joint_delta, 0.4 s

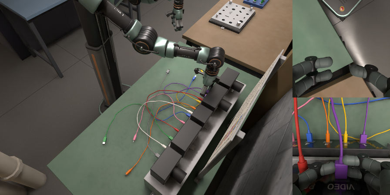R joints 42 -7 49 -6 -88 -73, 637 -177 160, 6 -1 -100, 22 98 0, 11, tips 0 -16 130, 12 9 130, -12 14 132. L joints -14 15 125 15 -110 -41, 332 281 171, 0 0 -100, -64 77 0, 26, tips 0 22 130, 12 -21 130, -12 -21 130. Torso joints 882. Base. Camera 580 -832 954, -23 52 -82, 93 38 -2

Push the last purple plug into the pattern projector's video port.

R496500509499495500506t500496500i500509500m500504499 L499501502501500501499t500499500i500500500m500500500 B500500500
